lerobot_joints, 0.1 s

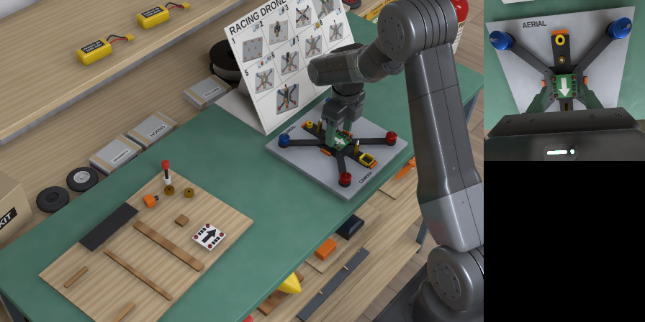R joints 21 48 82 0 50 -23, 534 -254 912, 0 0 -100, 2 -100 0, 63. Torso joints 497. Base. Camera -73 733 2004, 47 -50 -73, -72 -70 1
{"j1.pos": 21.2, "j2.pos": 47.6, "j3.pos": 81.8, "j4.pos": 0.0, "j5.pos": 50.3, "j6.pos": -22.6, "grip.pos": 57, "t1.pos": 496.5, "forward.pos": 0.0, "left.pos": 0.0, "turn_left.pos": 0.0}

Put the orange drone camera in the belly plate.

{"j1.pos": 19.6, "j2.pos": 43.9, "j3.pos": 81.0, "j4.pos": -0.1, "j5.pos": 54.8, "j6.pos": -20.1, "grip.pos": 54, "t1.pos": 496.5, "forward.pos": 0.1, "left.pos": 0.2, "turn_left.pos": 0.0}
